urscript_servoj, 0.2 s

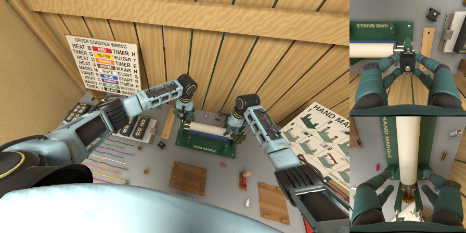R joints 35 18 -37 72 33 -92 25, 522 -188 981, 0 0 -100, 100 1 0, 62, tips 19 -39 131, 19 39 131, -19 39 131, -19 -39 131. L joints 54 13 -66 67 53 -88 -43, 522 66 1019, 0 0 -100, 0 100 0, 26, tips 18 21 131, 19 -22 131, -19 -21 131, -19 21 131. Torso joints 929. Base. Camera 121 17 1617, 53 13 -84, 24 -97 0
servoj([0.6067, 0.3227, -0.6393, 1.2490, 0.5823, -1.6107, 0.4423]) # right
rq_move(114) # right
set_thumb([0.019, -0.039, 0.131]) # right
set_index([0.019, 0.039, 0.131]) # right
set_middle([-0.019, 0.039, 0.131]) # right
set_ring([-0.019, -0.039, 0.131]) # right
servoj([0.9435, 0.2258, -1.1514, 1.1642, 0.9176, -1.5372, -0.7531]) # left
rq_move(195) # left
set_thumb([0.018, 0.021, 0.131]) # left
set_index([0.019, -0.022, 0.131]) # left
set_middle([-0.019, -0.021, 0.131]) # left
set_ring([-0.019, 0.021, 0.131]) # left
set_torso([0.929])
set_base([0.000, 0.000, 0.0000])

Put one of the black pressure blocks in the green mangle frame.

set_index([0.019, 0.040, 0.131]) # right
set_ring([-0.019, -0.040, 0.131]) # right
servoj([0.9390, 0.2251, -1.1415, 1.1376, 0.9380, -1.5235, -0.7923]) # left
rq_move(228) # left
set_thumb([0.018, 0.010, 0.127]) # left
set_index([0.019, -0.002, 0.124]) # left
set_middle([-0.019, 0.000, 0.123]) # left
set_ring([-0.019, 0.002, 0.123]) # left
set_base([0.000, 0.000, 0.0003])
